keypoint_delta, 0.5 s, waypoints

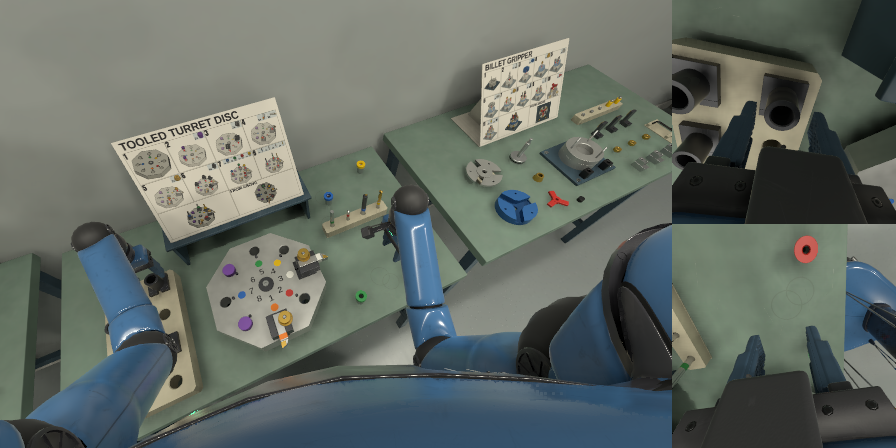R 158 745 379, 0 100 0, 43 0 -90, 46. L -532 802 321, 0 100 0, 90 0 44, 56. Base. Head -11 58. Camera 1718, 0 85 53, 100 0 0

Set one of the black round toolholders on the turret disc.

R500500500 L499538499 B500500500 E501500
